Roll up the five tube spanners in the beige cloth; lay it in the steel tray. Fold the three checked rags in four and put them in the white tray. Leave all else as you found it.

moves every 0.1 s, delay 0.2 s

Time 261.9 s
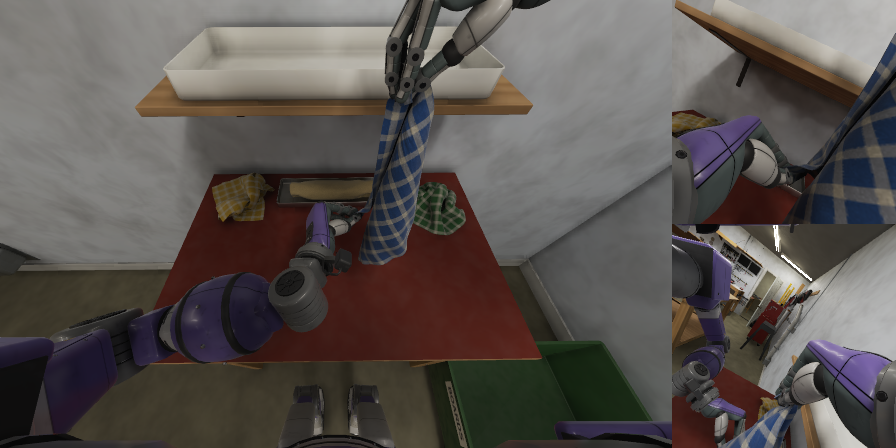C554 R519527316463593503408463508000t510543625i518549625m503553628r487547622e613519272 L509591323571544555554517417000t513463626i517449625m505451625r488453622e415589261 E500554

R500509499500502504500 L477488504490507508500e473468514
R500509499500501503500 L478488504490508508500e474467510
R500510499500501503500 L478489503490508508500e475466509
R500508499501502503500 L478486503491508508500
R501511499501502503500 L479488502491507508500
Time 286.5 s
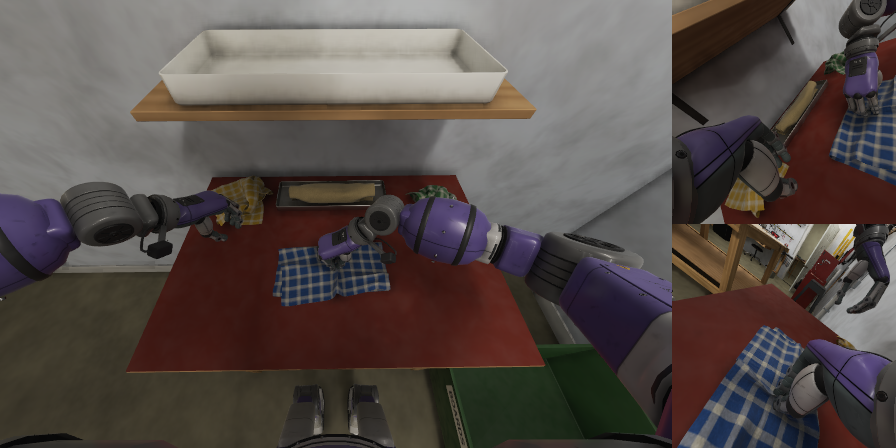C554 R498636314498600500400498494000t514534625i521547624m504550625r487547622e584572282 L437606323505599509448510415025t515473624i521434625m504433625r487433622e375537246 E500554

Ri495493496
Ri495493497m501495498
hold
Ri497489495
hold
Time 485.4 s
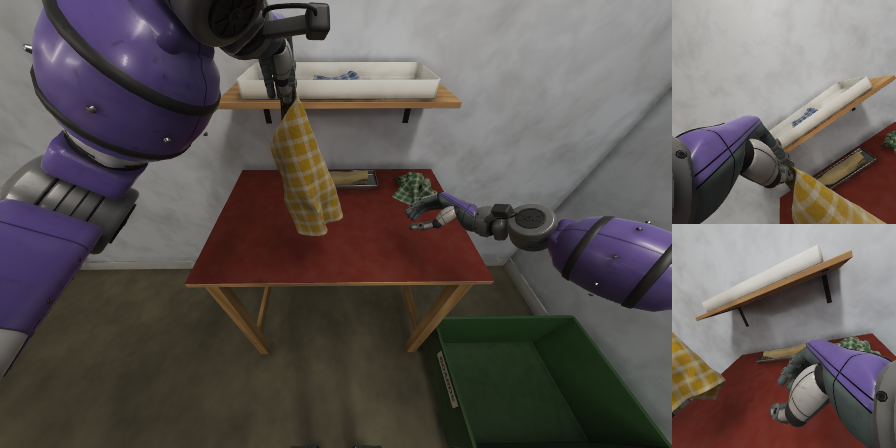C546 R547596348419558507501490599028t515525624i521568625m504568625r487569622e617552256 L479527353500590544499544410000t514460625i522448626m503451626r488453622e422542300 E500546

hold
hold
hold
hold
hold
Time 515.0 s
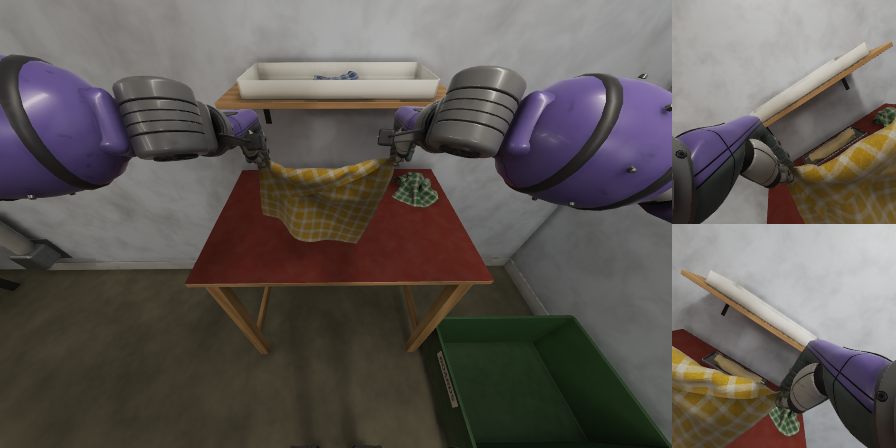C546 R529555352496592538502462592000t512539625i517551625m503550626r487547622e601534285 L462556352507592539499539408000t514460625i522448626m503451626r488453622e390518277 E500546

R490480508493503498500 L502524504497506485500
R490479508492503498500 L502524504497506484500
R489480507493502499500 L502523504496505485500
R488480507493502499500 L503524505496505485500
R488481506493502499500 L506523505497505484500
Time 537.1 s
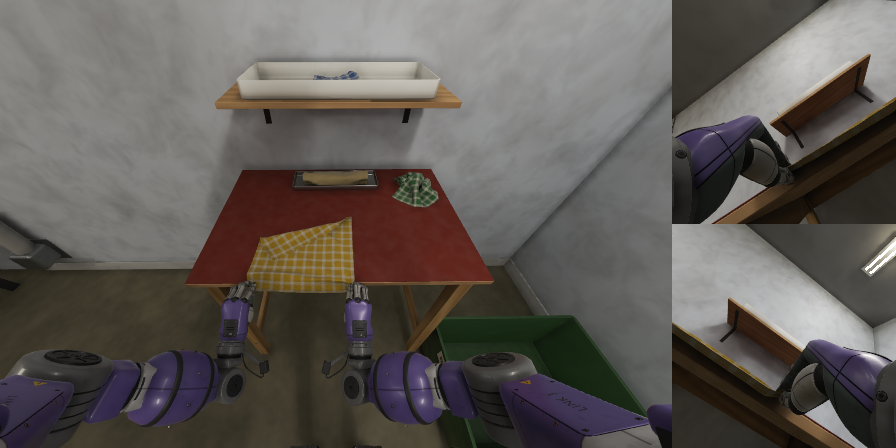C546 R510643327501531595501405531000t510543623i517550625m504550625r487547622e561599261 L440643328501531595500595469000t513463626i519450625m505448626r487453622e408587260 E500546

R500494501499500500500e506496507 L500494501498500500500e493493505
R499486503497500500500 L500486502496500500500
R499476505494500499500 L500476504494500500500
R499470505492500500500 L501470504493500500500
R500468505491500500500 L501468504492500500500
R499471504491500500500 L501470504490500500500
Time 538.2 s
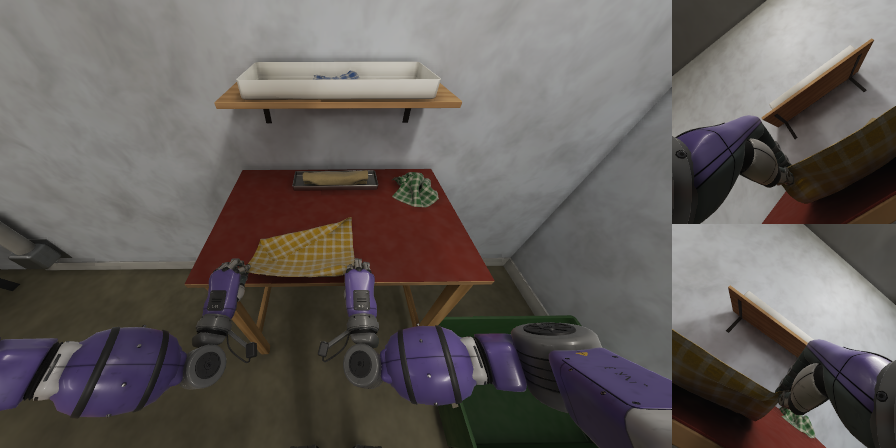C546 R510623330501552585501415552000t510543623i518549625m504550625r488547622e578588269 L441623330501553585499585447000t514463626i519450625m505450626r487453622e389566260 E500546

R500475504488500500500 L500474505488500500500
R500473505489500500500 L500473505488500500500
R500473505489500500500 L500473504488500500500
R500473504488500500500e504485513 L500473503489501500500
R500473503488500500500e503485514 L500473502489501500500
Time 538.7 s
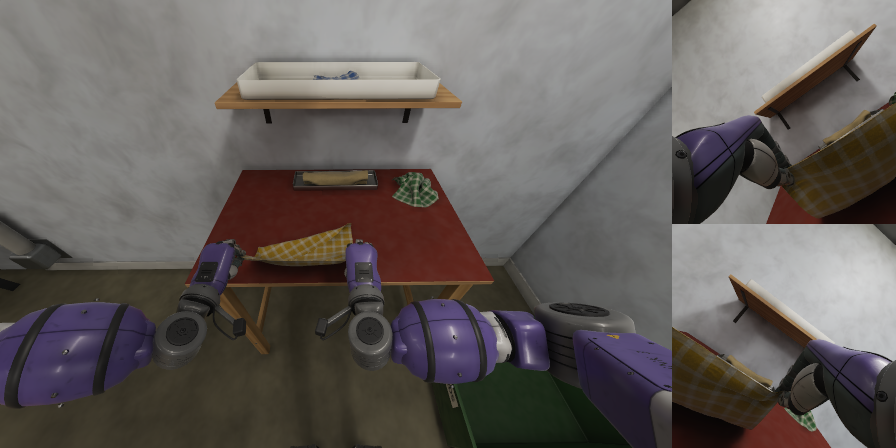C546 R510608332501570571501429570000t510543623i519549625m504550625r488547622e584582273 L441608332500571570499570429000t514464626i519451625m505450626r487453622e382553257 E500546

R500472501488500500500e501486513 L499472501488500500500
R500472500488500500500e499486513 L499472500488500500500
R500471500488501500500e497485514 L500471500488500500500
R500472499488501500500e496486515 L500472499488500500500
R500472499488500500500e495485515 L500472499488500500500
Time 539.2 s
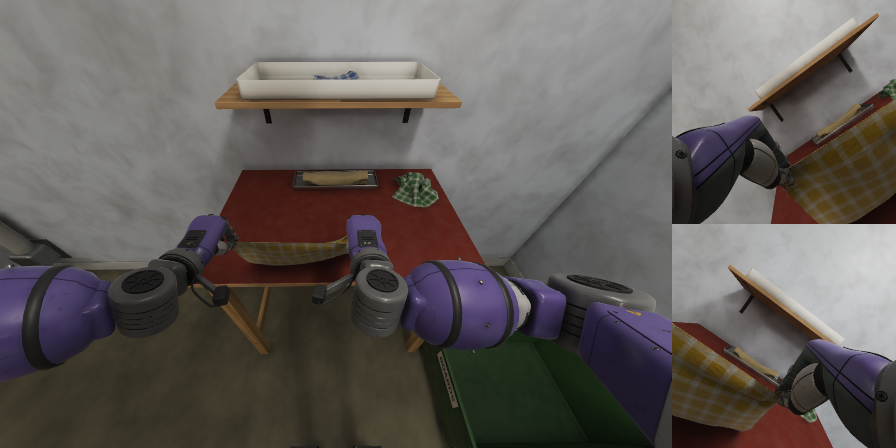C546 R510594332501584554501446584000t510543623i519549625m504550625r488547622e585574280 L441594332501584554498554416000t514464626i519451625m505451625r487453622e377542252 E500546

R500472500488500500500e494485515 L500472499488500500500
R500471500488500500500e492484515 L500471500488499500500
R499471499488500500500e491484515 L500472499488499500500
R500472497488500500500e490484515 L500473497487500500500
R500473494488500500500e489484514 L500473494488500500500
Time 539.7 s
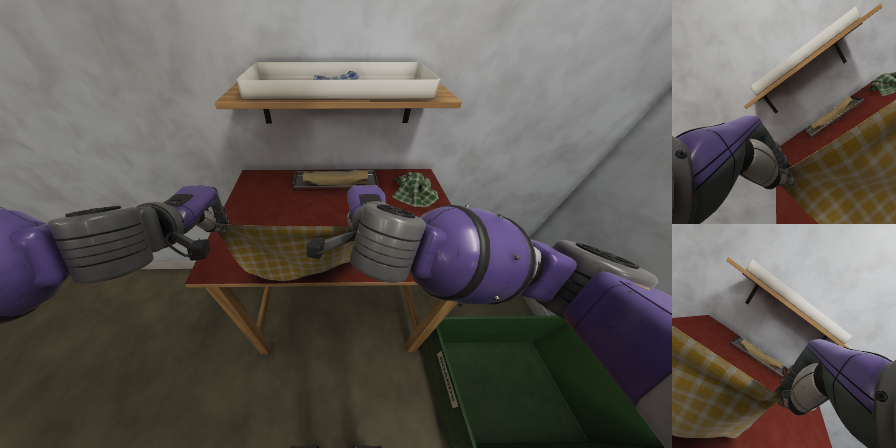C546 R510580331501594535501465594000t510543623i519549625m504550625r488547622e582566287 L441580331500594535499535406000t514464626i519452625m505451625r487453622e376533251 E500546

R500475490488500500500e491480514 L500475490488500500500
R499477488489500500500e495473514 L500478487489500500500
R500488488491500500500e499477510 L500489488490500500500
R500500490492500500500e503486505 L501501490492500500500
R500515494e508492500 L501515494495500500500
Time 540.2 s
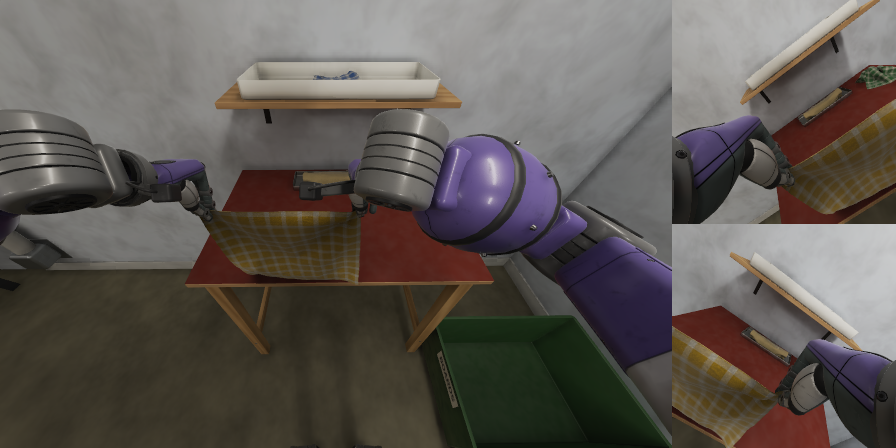C546 R510568327500599517501483599000t510542623i519549625m504550625r488547622e578556295 L441568327500598517499517402000t514464626i519452625m505451625r487453622e376527252 E500546

R500523497497500500500e512492497 L500524496497500500500
R500524498e511492497 L500525498498500500500
R500518499499500500500e508492498 L500518499
R500511500e505495499 L500510500
hold
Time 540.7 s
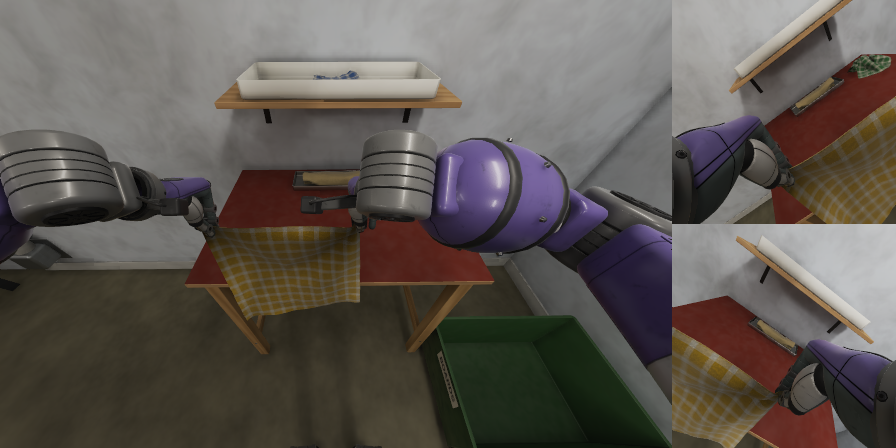C546 R510575323500600509501491600000t510542623i519550625m504550625r488547622e582550295 L441576323500600509499509400000t514464626i519452624m505451625r487453622e376528253 E500546

hold
hold
hold
hold
hold
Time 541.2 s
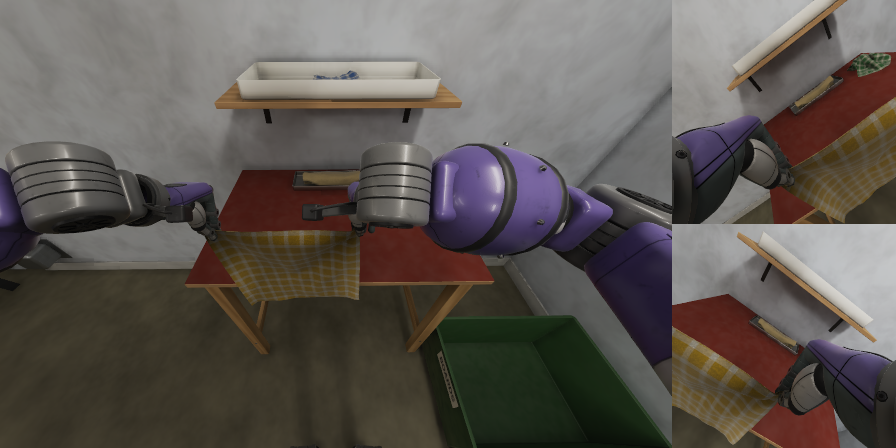C546 R510577323500600508501492600000t510542623i519550625m504550625r488547622e583549295 L441577323500600509499509400000t514464626i519452624m505451625r487453622e376529253 E500546

hold
hold
hold
hold
hold
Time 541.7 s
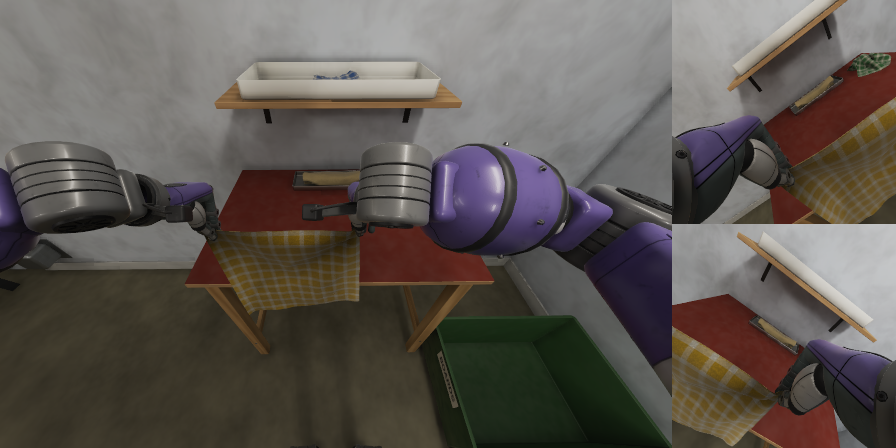C546 R510577323500600508501492600000t510542623i519550625m504550625r488547622e583549295 L441577323500600509499509400000t514464626i519452624m505451625r487453622e376529253 E500546

hold
hold
hold
hold
hold
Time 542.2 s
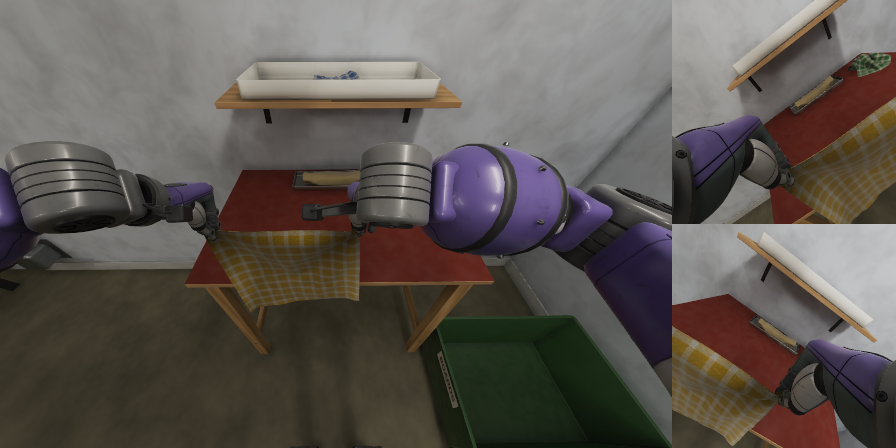C546 R510577323500600508501492600000t510542623i519550625m504550625r488547622e583549295 L441577323500600509499509400000t514464626i519452625m505451625r487453622e376529253 E500546

hold
hold
hold
hold
hold
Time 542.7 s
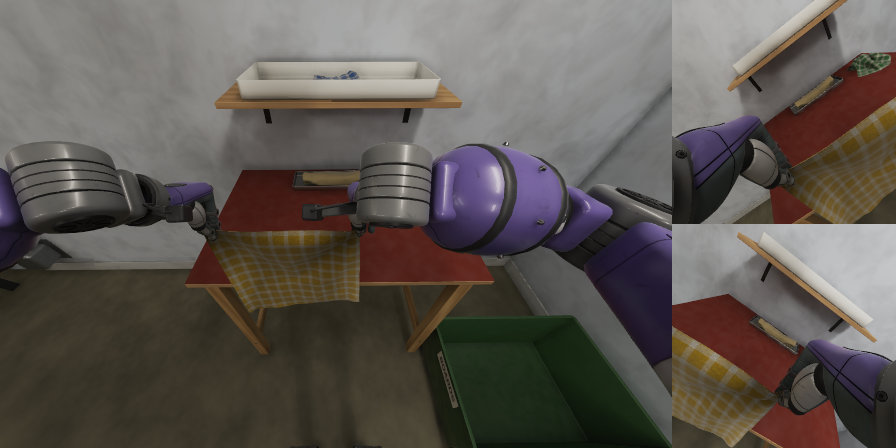C546 R510577323500600508501492600000t510542623i519550625m504550625r488547622e583549295 L441577323500600509499509400000t514464626i519452625m505451625r487453622e376529253 E500546

hold
hold
hold
hold
hold
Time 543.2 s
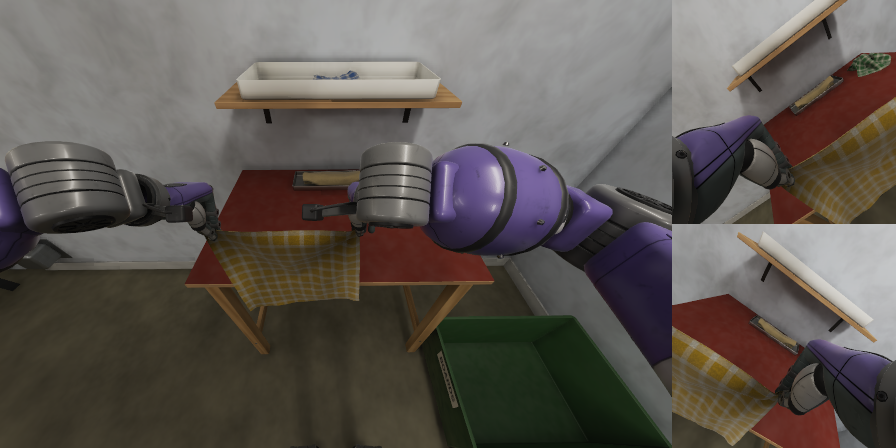C546 R510577323500600508501492600000t510542623i519550625m504550625r488547622e583549295 L441577323500600509499509400000t514464626i519452625m505451625r487453622e376529253 E500546

hold
hold
hold
R500504506 L500504506
R500509513 L500509513
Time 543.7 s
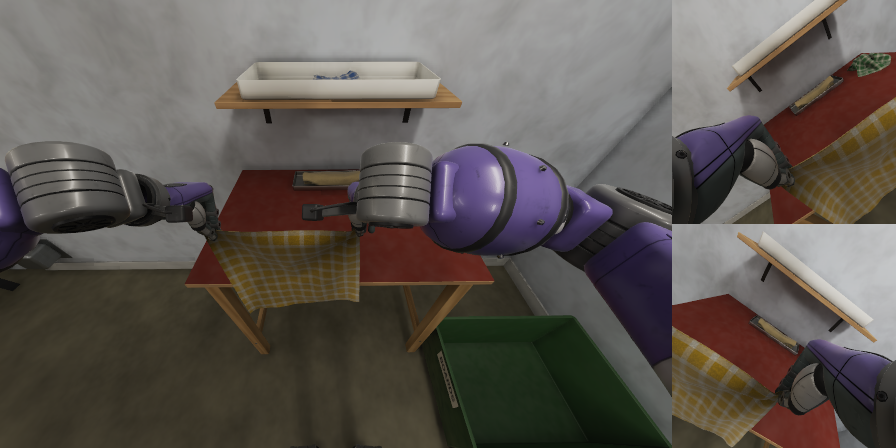C546 R510577323500600508501492600000t510542623i519550625m504550625r488547622e583549295 L441577323500600509499509400000t514464626i519452625m505451625r487453622e376529253 E500546

R501515521501500500500 L500515521501500500500
R501518527502500500500 L500519527
R501520530502500500500 L500521530502500500500
R500520530502500500500 L501520530502500500500e508503519
R500520530502500500500 L500520530502500500500
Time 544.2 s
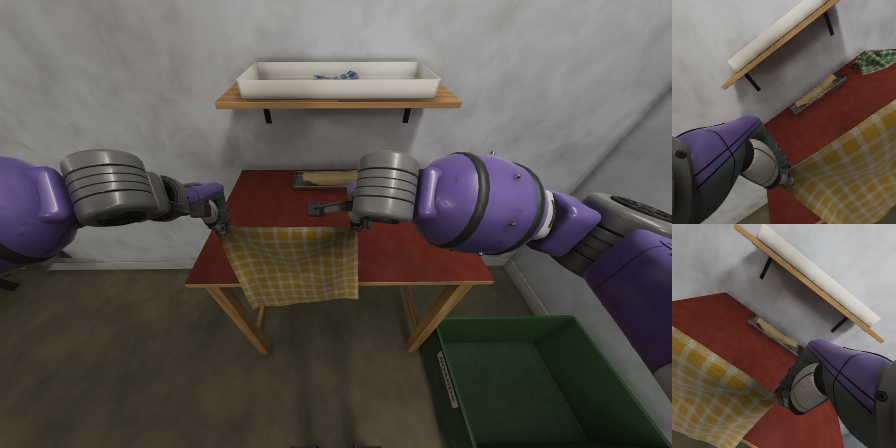C546 R510584332501600509501490600000t510542623i519549625m504550625r488547622e584551294 L441584332500600509499509400000t514464626i519452625m505451625r487453622e378531258 E500546

R500520530502500501500 L500519530502500500500
R500521530502500501500e496505500 L500521530502500500500
R500520530502500500500e494504501 L501520530503500500500
R501520530503500500500e493505502 L500520530
R501521529503500500500e492507502 L500520529502500500500
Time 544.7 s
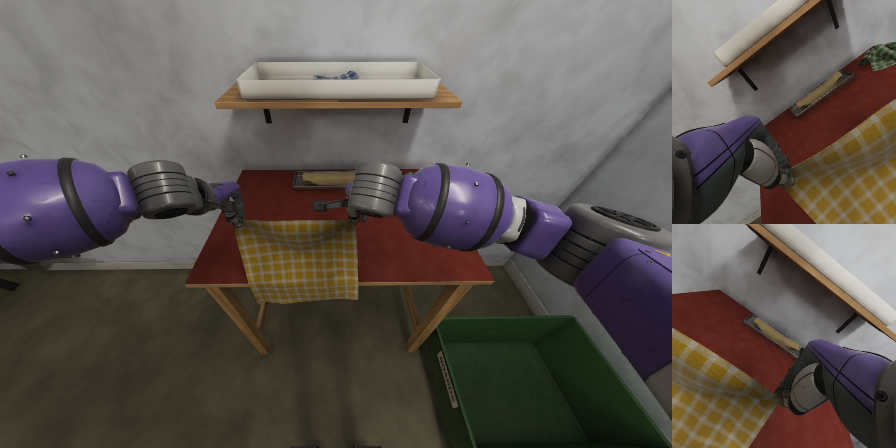C546 R510594348500599512501488599000t510542623i519549625m504550625r488547622e582555293 L441594348500599512498512401000t514464626i519452625m505451625r487453622e383534268 E500546

R500522529503500500500e490508502 L500522528503500500500
R500521529503500500500e489507501 L501522529504500500500
R500523528503500501500e488508501 L500524528503500500500
R500524527504500500500 L500524527503500500500
R500525527504500500500 L500524527504500500500
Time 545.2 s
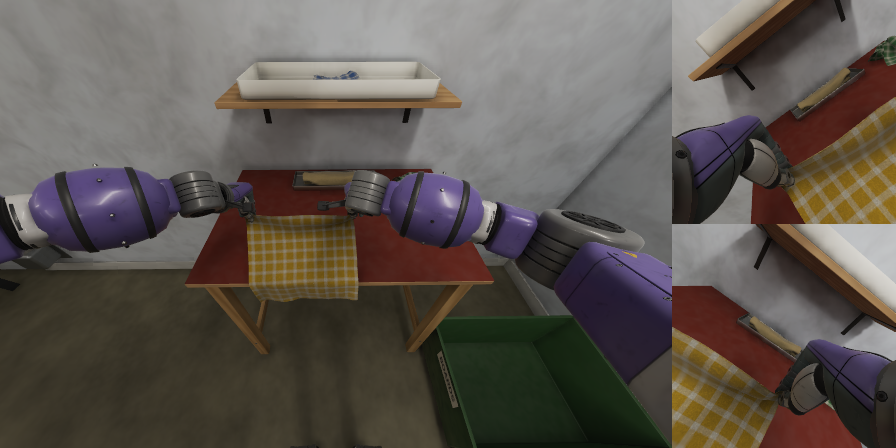C546 R510605364501599516501484599000t510542623i519549625m504550625r488547622e577558295 L441606364500599517498517401000t514464626i519452625m505451625r487453622e391539277 E500546

R500524527504500500500 L500523527505500500500
R500523527504500501500 L500523527504499500500
R500524527504500500500 L501524527504499500500
R500524527504500500500 L501523527504500500500
R500523526504500500500 L500523526504500500500
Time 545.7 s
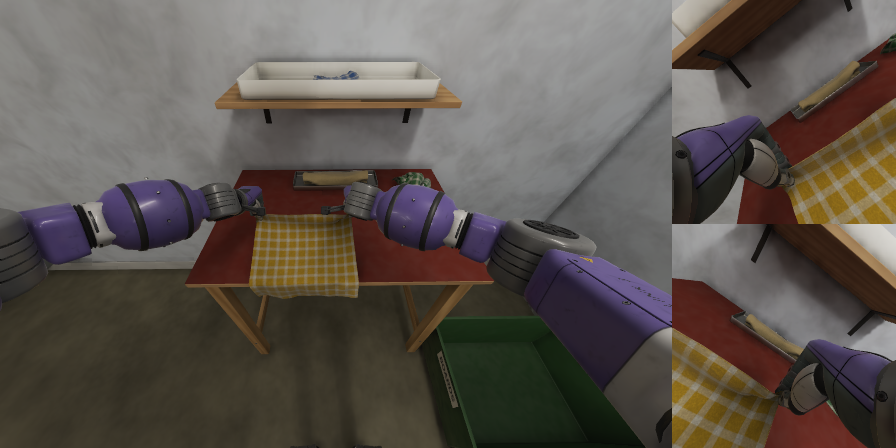C546 R510618378500597523501477597000t510542623i519549625m504550625r488547622e569563295 L441618378500597522499522403000t514464626i519452625m505451625r487453622e400548285 E500546

R500519521 L500519522503500500500
R500514515503500500500 L500514516503500500500
R500507508 L500507508
hold
hold
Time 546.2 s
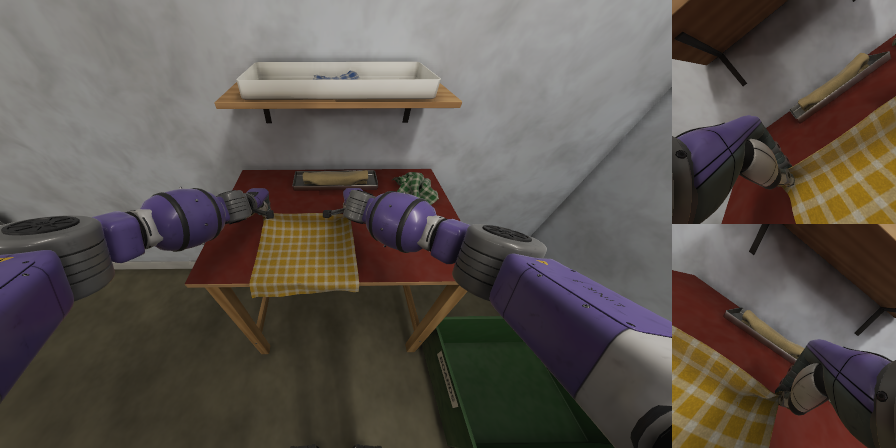C546 R511628389501596527501473596000t510542623i519549625m504550625r488547622e557566296 L442628389500596528499528404000t514464626i519452625m505451625r487453622e412556291 E500546

hold
hold
hold
hold
hold
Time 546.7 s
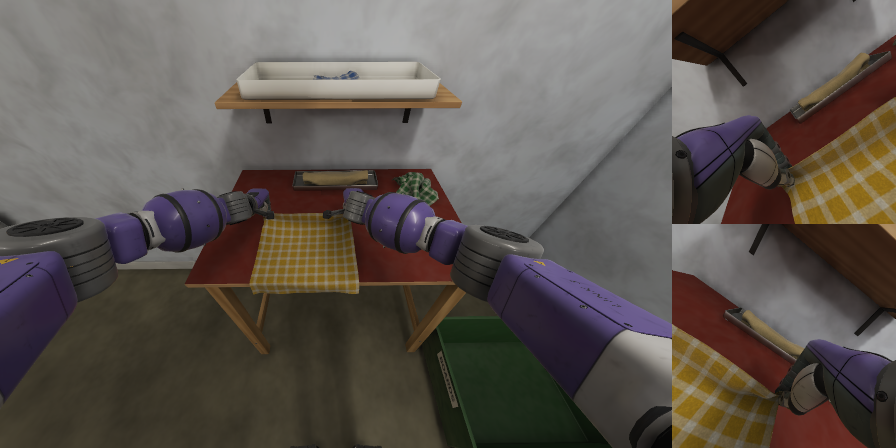C546 R511628389501596528501472596000t510542623i519549625m504550625r488547622e556567296 L442628389500596528499528404000t514464626i519452625m505451625r487453622e412557291 E500546

hold
hold
R500501502501500500500 L500501503501500500500
R500502505503500500500 L500502505503500500500
R499504507505500500500 L500504509505500500500
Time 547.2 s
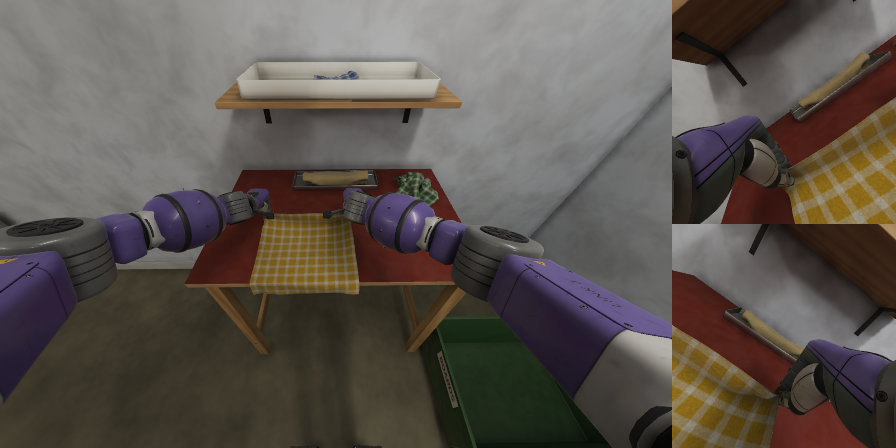C546 R511628389501596528501472596000t510542623i519549625m504550625r488547622e556567296 L442628389500596528499528404000t514464626i519452625m505451625r487453622e412557291 E500546

R500505508506500500500 L500504510506500500500
R500505507505500500500 L500504509505500500500
R500503505504500500500 L500503506504500500500
R499501503 L500502504503500500500
hold
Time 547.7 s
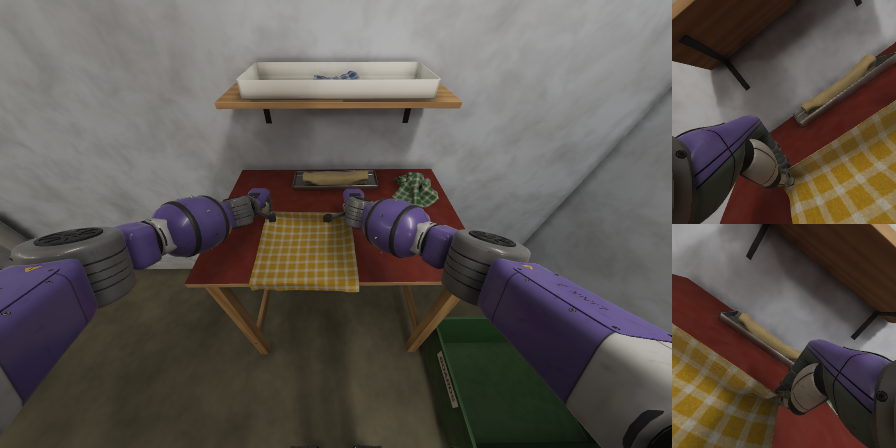C546 R511630393501593536501464593000t510542623i519549625m504550625r488547622e553568296 L442630394500593536499536407000t514464626i519452625m505451625r487453622e416561291 E500546

hold
hold
hold
hold
hold
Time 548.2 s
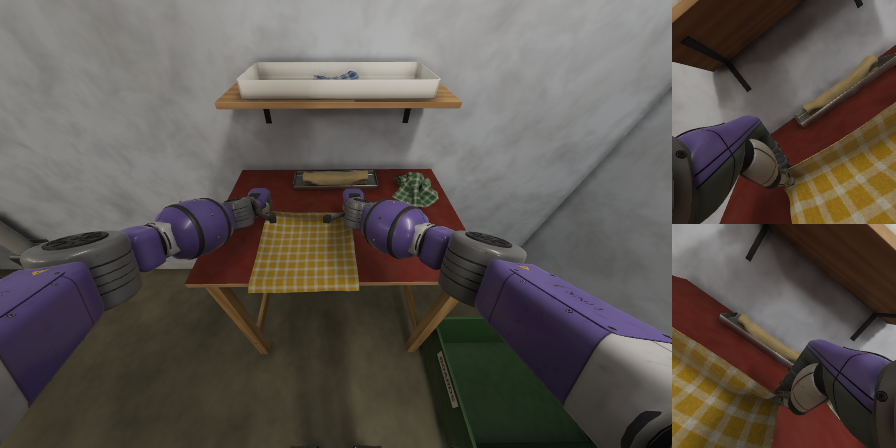C546 R510630394501593537501463593000t510542623i519549625m504550625r488547622e552569295 L442630395500593537499537407000t514464626i519452625m505451625r487453622e417563291 E500546

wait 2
R501496496e509497501 L500496496
R501491491e517497500 L500491491e485492496
R501486486e523497499 L500485485
R500483481 L501482481
R500482479 L500481479
R500482478501500500500 L500482478
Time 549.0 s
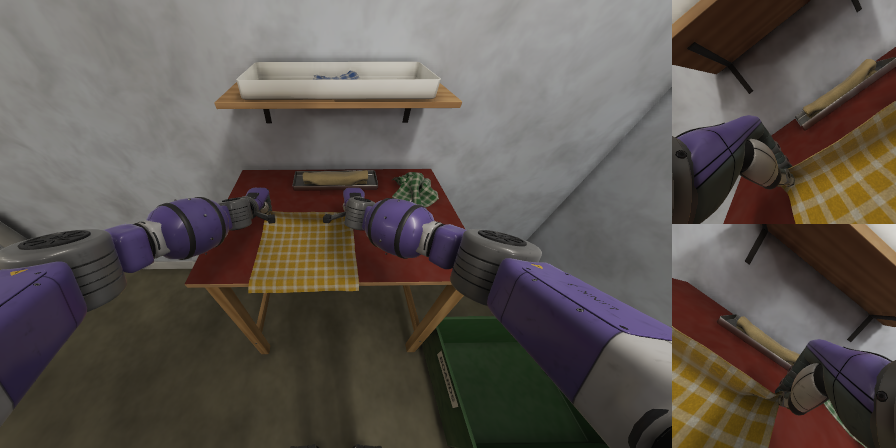C546 R511627390501593537501463593000t510542623i519549625m504550625r488547622e558568295 L442627391500593538499538407000t514464626i519452625m505451625r487453622e412560289 E500546

R501484477 L500484477501500500500
R501485476502500501500 L500485476502500500500
R501487475502500500500e519499494 L500488475502500499500
R500488474502500500500e517499494 L500488474502500500500
R500489475503500500500e515501493 L500490474503500500500
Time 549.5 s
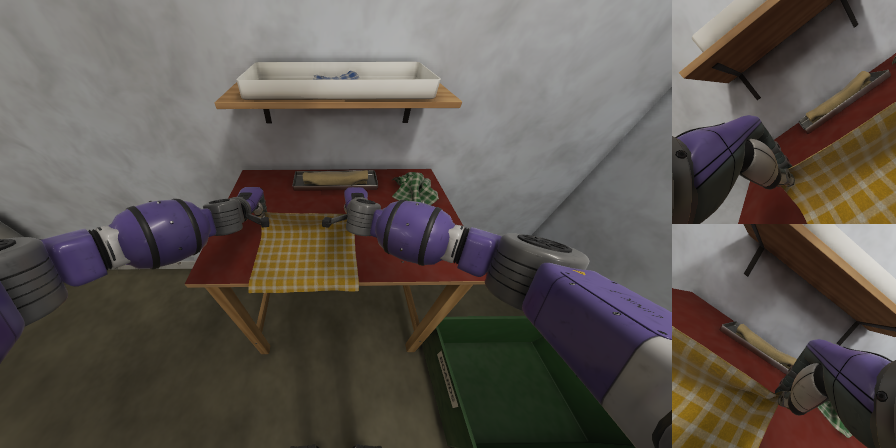C546 R511617379500592539501461592000t510542623i519549625m504550625r488547622e570568292 L442618380500592539499539408000t514464626i519452625m505451625r487453622e400557281 E500546

R500491474503500500500e514503492 L500491473503500500500
R501495473504500500500e512505491 L500494473504500500500
R500498474506500500500 L500498474506500500500
R501503474508500500500 L500503474508500500500
R500507475509500500500 L501507474509501500500e492507482
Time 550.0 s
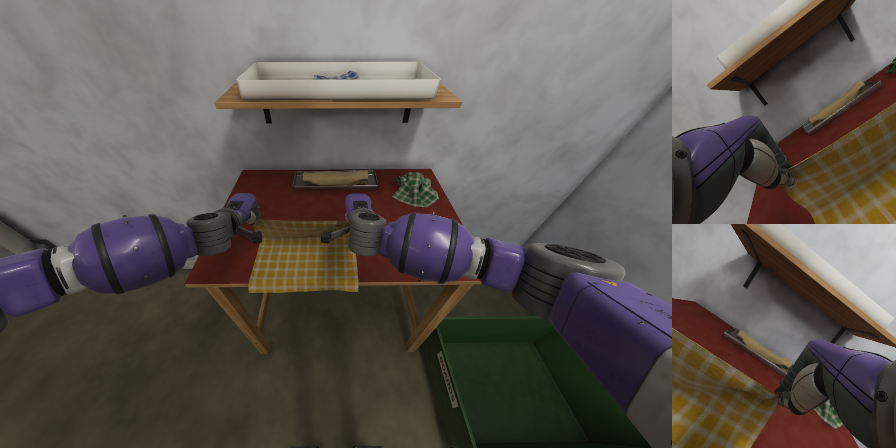C546 R511612365500590544501456590000t510542623i519549625m504550625r488547622e578569288 L442612366500590544499544410000t514464626i519452625m505451625r487453622e391556272 E500546

R501509475509500499500 L501508474510500500500
R500510474510500499500 L500509474510500500500
R500511475510500500500e503514486 L500511474510500499500
R500511477510500500500e501512488 L500512477510500499500
R501513479510500500500e499513487 L500514479510500500500
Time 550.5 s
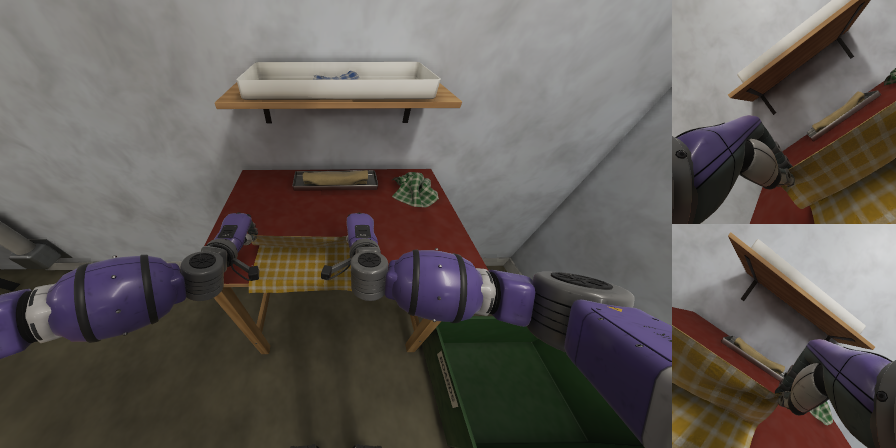C546 R511614354501582557501443582000t510542623i519549625m504550625r488547622e582576280 L442614354500582557499557418000t514464626i519452625m505451625r487453622e387560262 E500546

R501515482511500500500e497514487 L500515481510500500500
R501517483511500500500e495515488 L500517482511500500500
R500517484510500500500e494514489 L501517483511500500500
R500517484510500500500 L501517484510500500500
R500516485510500500500 L500516485510500500500
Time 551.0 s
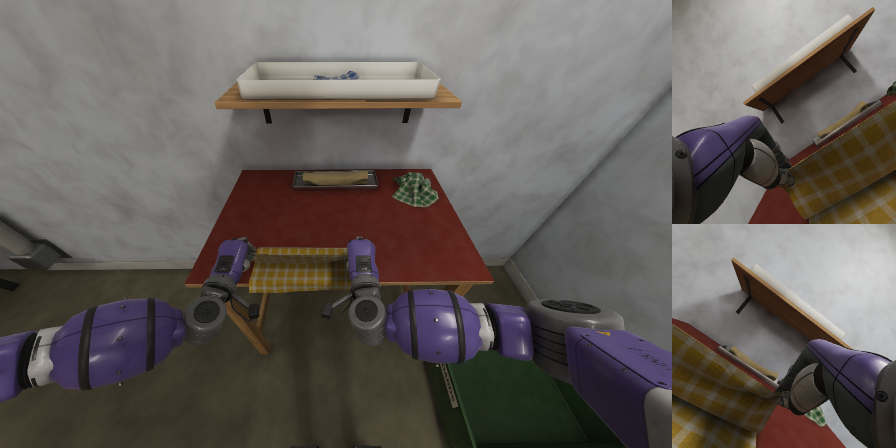C546 R512621342501569572501428569000t510542623i519549625m504549625r488547622e581583274 L442621342501569572500572431000t514464626i519452625m505451625r487453622e387567255 E500546

R500518484510500500500 L500518484510500500500
R500518485510500500500 L500518485510500500500
R500520485510500500500 L500519485510500500500
R501519486510500500500 L500519486510500500500
R501516488508500500500 L500517488508500500500
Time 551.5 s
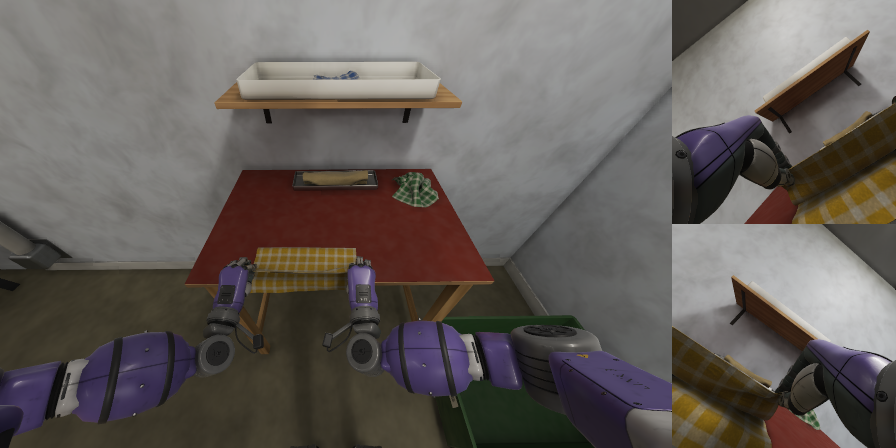C546 R511630334501555584501416555000t510542623i519549625m504549625r488547622e577590268 L442630334501555584500584445000t514464626i519452625m505451625r487453622e392576252 E500546

R500512491506500500500 L500512491506500500500
R500507495 L500507495
hold
hold
hold
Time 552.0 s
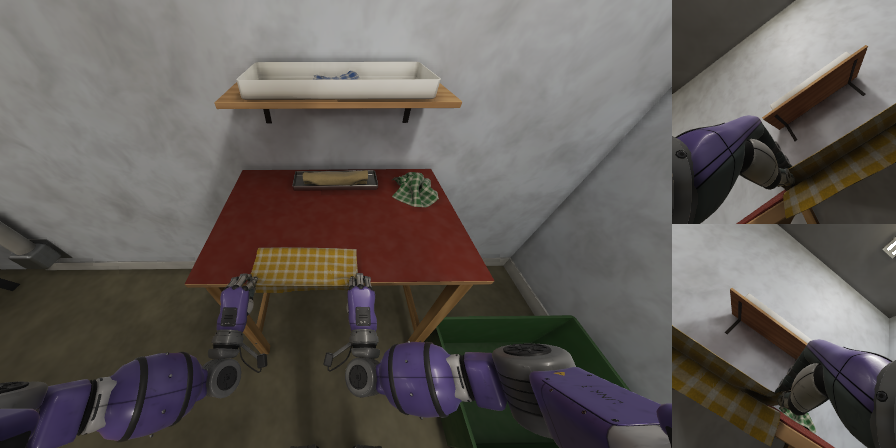C546 R512636329501543590501410543000t510542623i519548625m504549625r488547622e571595263 L442636329502544590500590456000t514464626i519452625m505451625r487453622e398583250 E500546

L500500500
Rt507517493i501488495m501496497r500502500 Lt504472490i501510496m500504498r500498500
R500498501t505502498i502502500m500508500r499512502 L500498501t503486494i501500499m499495499r499491500
R501497502t504482501i502523502m499522501r499524502 L500497501t501504498i502485502m499483501r499484501
R501497502t504472501i500531501m500527502r500533501 L500497501t501513498i500482500m499478501r499478500
R501498501t504471501i500530499m500519500r501523498 L500497500t501517499i500478500m500482501r500483500
R501498501t501484500m501513499 Lt500513500i500485499r501490499
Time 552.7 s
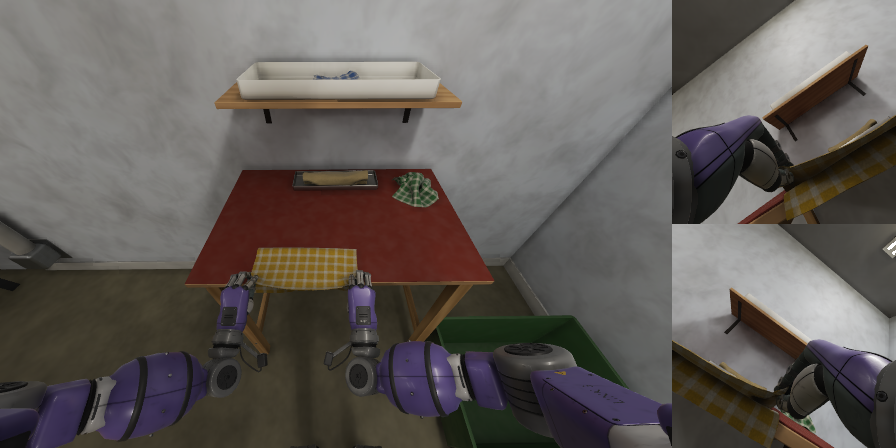C546 R512636330501544590501410543011t513534623i521558627m504562626r486563624e572594264 L442636329501544590500590456004t514463624i521446626m504442625r486442622e398583250 E500546

R501498502m500507499e501497504 L500498501t500505500i500493500r501496499
R501497502i500501500 L500498501
R503497501 L500497500
R506499500 L499499497
R509499500 L498499495
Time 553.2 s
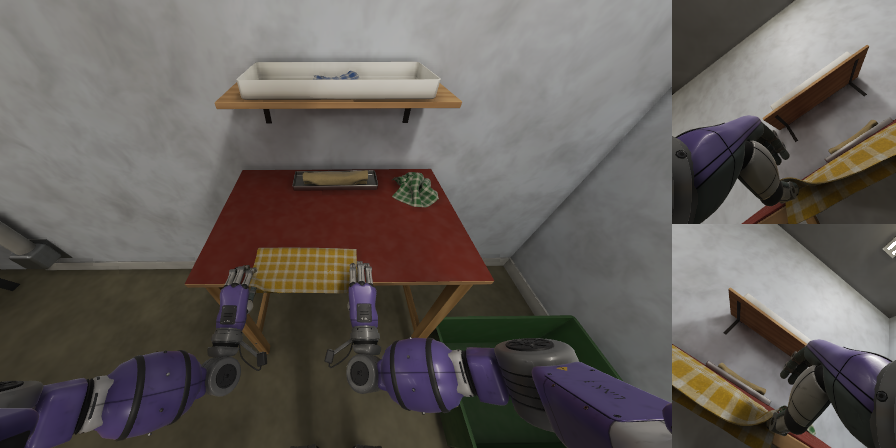C546 R512635330501543590501410543054t515512624i521581625m504581625r488581621e572593265 L442635329501544590500590456035t515478624i521429625m504429625r487428621e397582250 E500546

R511499500 L497500492e497497500
R512499499 L497500490
R513500496 L496499488
R510501494 L497497488499500500500
R506501494501500500500 L500491489496500500500
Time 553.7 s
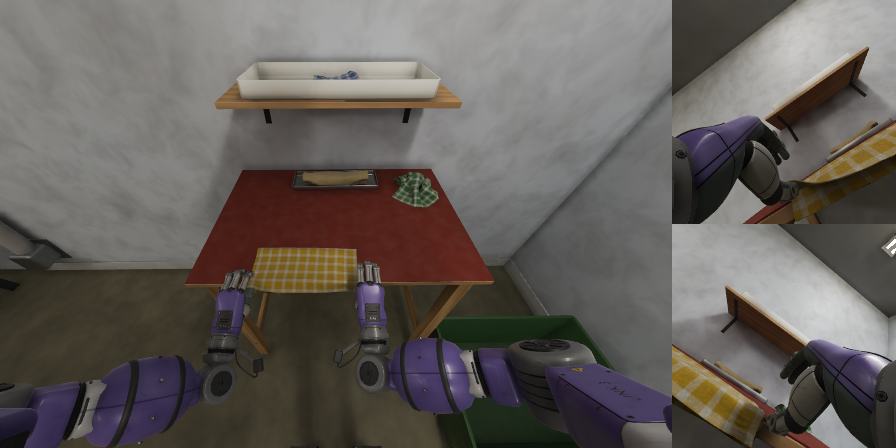C546 R518634330501544590501410543053t515512624i521580625m504581625r488581621e576592264 L441634326502544590500590456035t515478624i521429625m504429625r487428621e396581250 E500546

R501502494502500500500 L504486493492500501500
R499503492503500500500 L508482498488501501500
R498505490503500500500 L512481503486504501500
R497506491503500500500 L515484509486506501500
R497507492502501500500 L516486514485507502500
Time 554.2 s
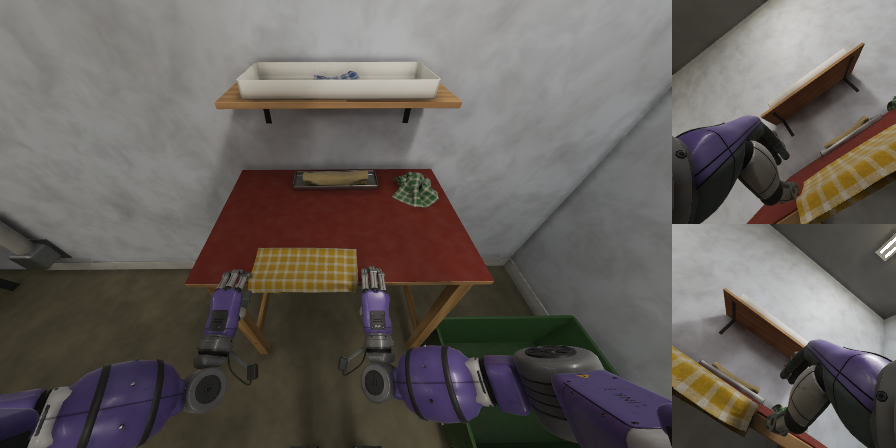C546 R519635326501541591501409541053t515512624i521580625m504581625r488581621e578593262 L443629322502555583498583445035t515478624i521429625m504429625r487428621e390575247 E500546

R496507492502500500500 L517488516485507502500
R495507493503500500500 L517487516485508502500
R495508493 L517488516486508502500
R495508494502500500500 L517488517486507502500
R495509495 L518488517485507502500
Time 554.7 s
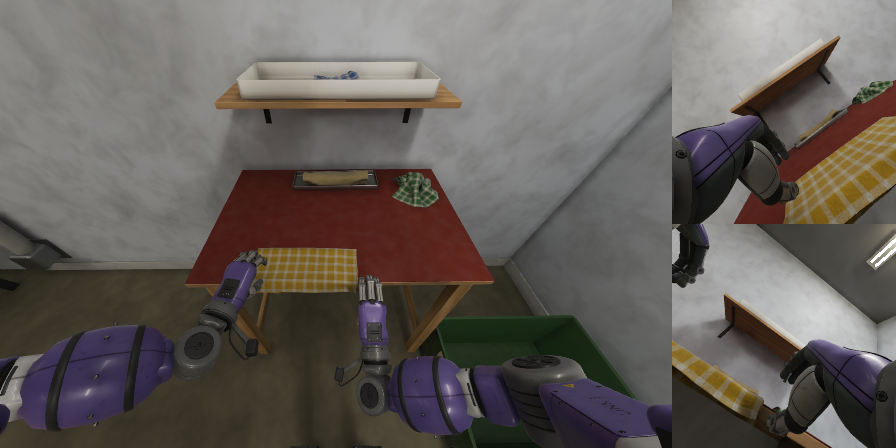C546 R517638322501536593501407536053t515512624i521580625m504581625r488581621e574596260 L452623328509576565487565425034t515478624i521429625m504429625r487428621e385566250 E500546

R494510496502500500500 L521490517486508502500e503486524
R493510496 L524494517487509503500
R493509496502500500500 L528498518488510504500
R494509498 L531500518489511505500
R494509499501500500500 L534501519489512505500
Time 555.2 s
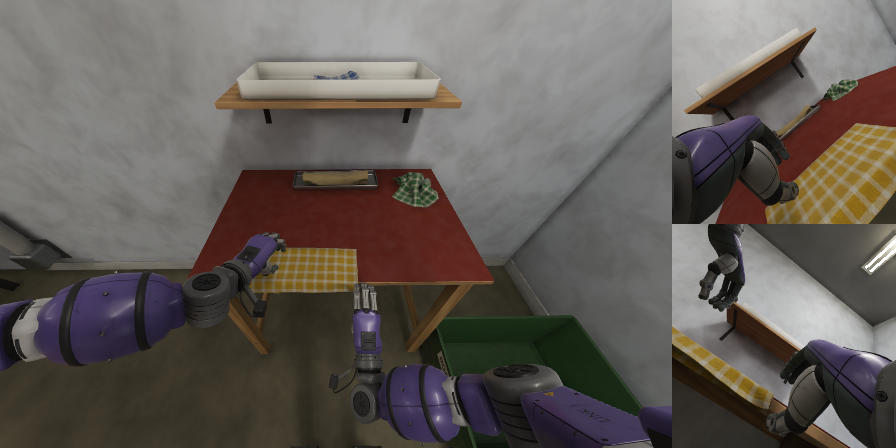C546 R514643320501534594501406534053t515512624i521580625m504581625r488581621e567599258 L463618336512589543473545415034t515478624i521429625m504429625r487428621e386559261 E500546

R495508500 L534501520489512505500
R497505501501500500500 L534502519490512506500e527482541
L534502519490512506500
L533501519489512506500
L533501518489511505500
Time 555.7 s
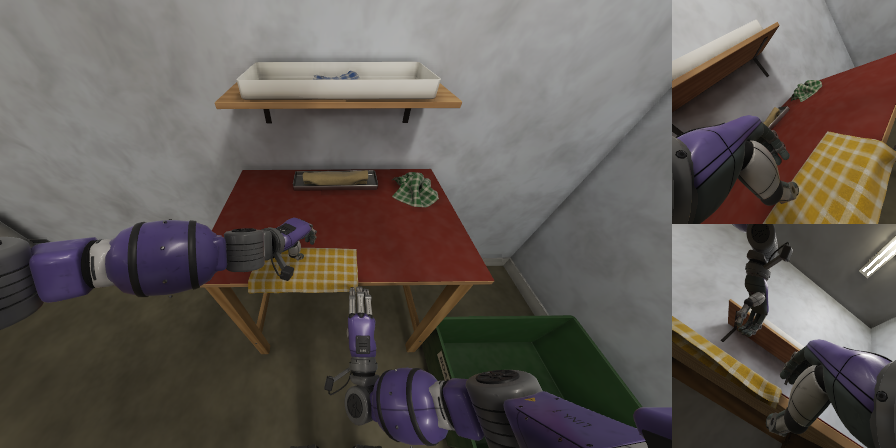C546 R512647319501531595501405531053t515512624i521580625m504581625r488581621e561601256 L480620346510597523451525417034t515478624i521429625m504429625r487428621e398554280 E500546

L534503518490511505500
L535507517491512505500
L537510516493513504500e553482526
L538516514496512503500e555492520
L534518512498511502500e548505512
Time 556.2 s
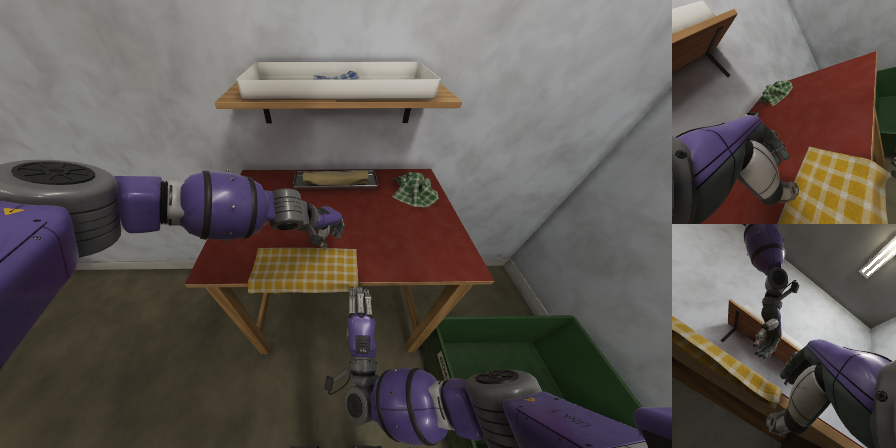C546 R512647320501531595501405531053t515512624i521580625m504581625r488581621e561601256 L496621354504600506434507425034t515478624i521429625m504429625r487428621e419542299 E500546

L528515510498509502500
L519510507499506501500
R500500500 L510505503
L502502500500501500500
hold
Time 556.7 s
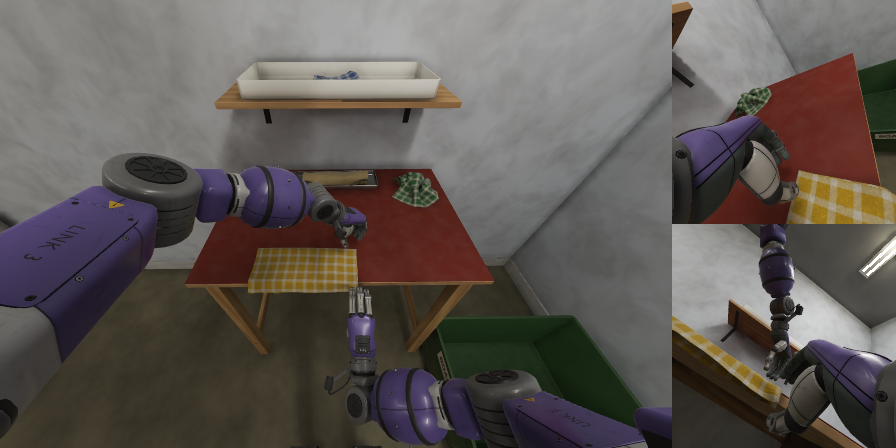C546 R512647320501531595501405531053t515512624i521580625m504581625r488581621e561601256 L512629359500600500421500438034t515478624i521429625m504429625r487428621e442544305 E500546

hold
hold
R498500506 L500501500
R497499511 L500503501
R497499515 L500505501
R497500517e493497510 L500507500499500501500
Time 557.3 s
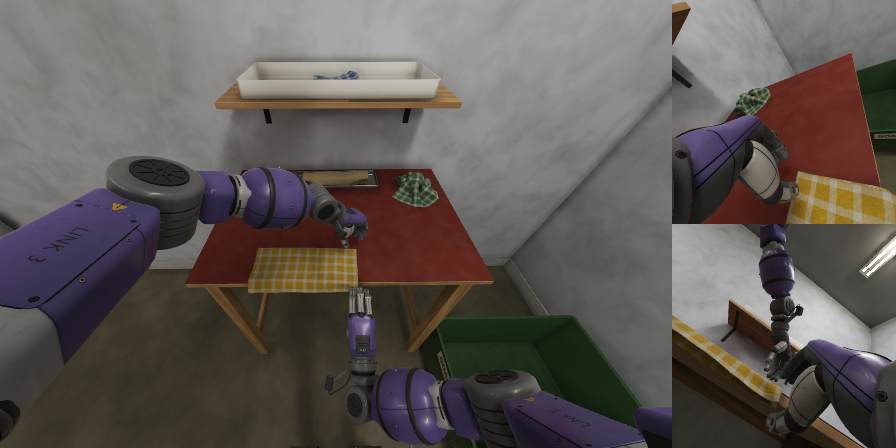C546 R512647320501531595501405531053t515512624i521580625m504581625r488581621e560601256 L512629359500600500421500439034t515478624i521429625m504429625r487428621e442545305 E500546

R498500516 L500507500
R500500515 L501508500
R500499513 L500509501
R500498511 L500510500500500501500
R500497507 L500509500
